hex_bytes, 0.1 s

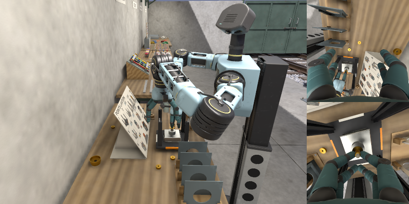R 124 562 992, 0 100 1, 24 -1 97, 8, tips 19 -12 131, 19 12 132, -19 6 130, -19 -6 130. L 35 380 747, 1 100 0, -100 1 -9, 102, tips 19 59 131, 19 -59 131, -19 -59 131, -19 59 132. Base. Camera 676, 0 39 92, 100 0 0

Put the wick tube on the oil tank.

7F580380F800800800FFF80080080080080080080080080080080080080080080080080080016D800800800800800800800800800800800800800800800
